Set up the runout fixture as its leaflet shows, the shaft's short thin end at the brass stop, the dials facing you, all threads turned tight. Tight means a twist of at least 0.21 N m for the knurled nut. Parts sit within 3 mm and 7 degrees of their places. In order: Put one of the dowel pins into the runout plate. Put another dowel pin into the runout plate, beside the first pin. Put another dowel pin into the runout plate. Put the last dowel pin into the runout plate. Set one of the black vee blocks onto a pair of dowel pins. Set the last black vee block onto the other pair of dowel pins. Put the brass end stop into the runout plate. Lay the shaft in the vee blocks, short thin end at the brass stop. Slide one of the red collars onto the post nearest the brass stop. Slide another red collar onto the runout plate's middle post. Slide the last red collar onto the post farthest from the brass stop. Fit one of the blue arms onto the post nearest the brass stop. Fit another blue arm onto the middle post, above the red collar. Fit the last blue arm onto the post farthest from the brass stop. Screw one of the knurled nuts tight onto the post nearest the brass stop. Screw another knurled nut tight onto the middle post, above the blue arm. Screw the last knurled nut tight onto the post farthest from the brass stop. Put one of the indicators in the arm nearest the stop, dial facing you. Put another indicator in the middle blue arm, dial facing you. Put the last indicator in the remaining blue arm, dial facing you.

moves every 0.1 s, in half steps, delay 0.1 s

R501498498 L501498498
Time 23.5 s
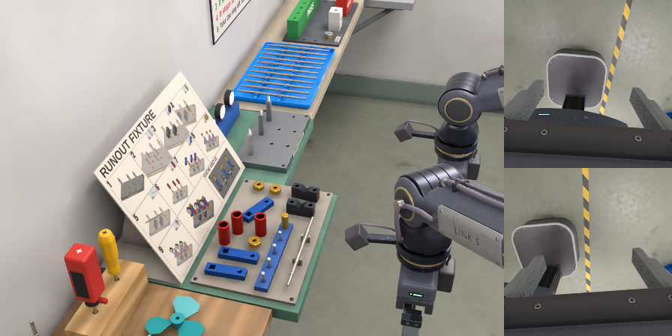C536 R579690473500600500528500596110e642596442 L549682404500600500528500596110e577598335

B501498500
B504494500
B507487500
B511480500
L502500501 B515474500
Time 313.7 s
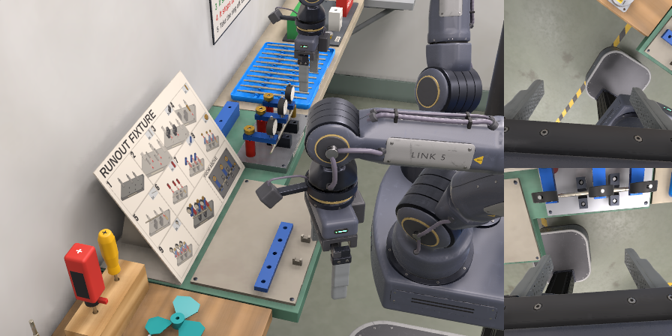C536 R528688597499600500531501595093e600601597 L521668419500600500485500599110e598613409

R529512513
R514520508
R505516504
hold
hold
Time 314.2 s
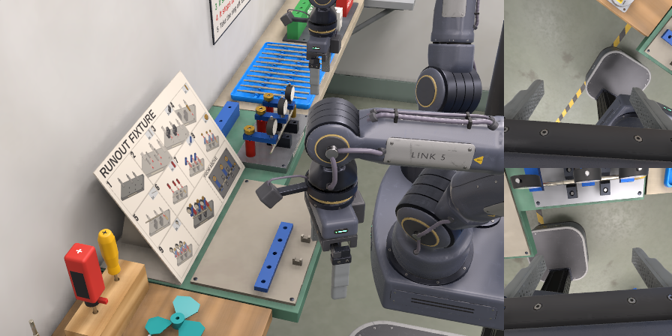C536 R534692600499600500531500595110e604599591 L521668419500600500485500599110e598613409

hold
hold
hold
hold
hold
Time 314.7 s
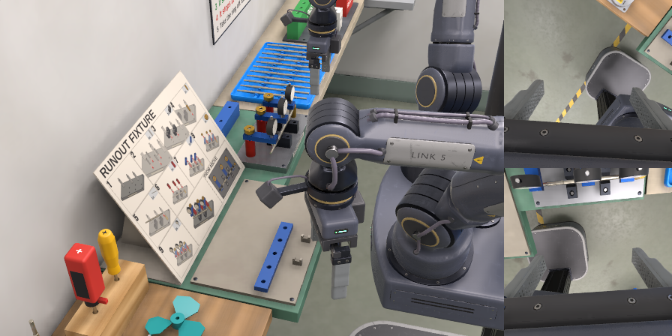C536 R534692600499600500531500595110e604599591 L521668419500600500485500599110e598613409

hold
hold
hold
hold
hold
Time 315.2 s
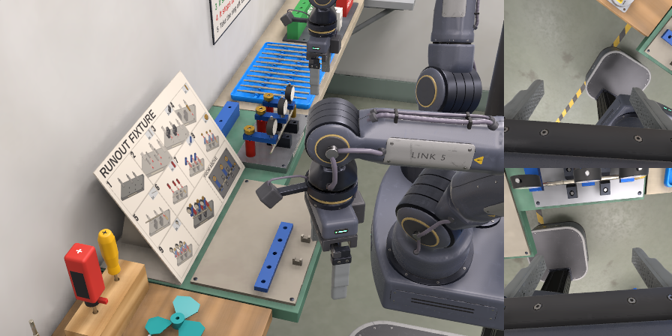C536 R534692600499600500531500595110e604599591 L521668419500600500485500599110e598613409

done
